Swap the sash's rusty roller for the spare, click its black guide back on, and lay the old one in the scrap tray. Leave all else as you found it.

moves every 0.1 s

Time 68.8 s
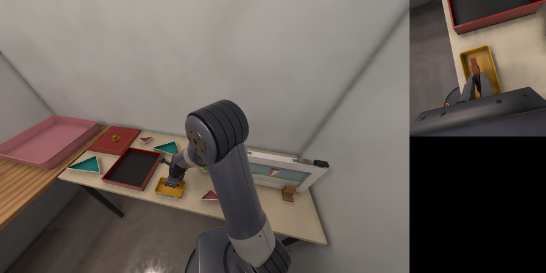C544 R460668342462592506517500599015e512543302 E497543

hold
R501499499
R501500500
R502506502
R503512504500501500500
R502518503
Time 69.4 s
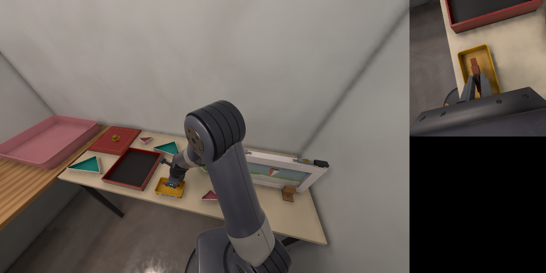C544 R460670343462592506518500598015e510545304 E497543

R502521501
R501516500
R501508499
R501504499
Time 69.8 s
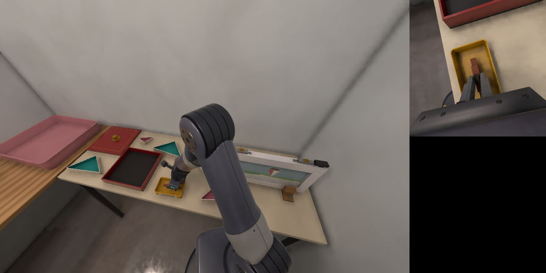C544 R461677344462592507518500598015e507549308 E497543

R501504499500500499510
R501502500500500499509
R501501500500500500500
hold
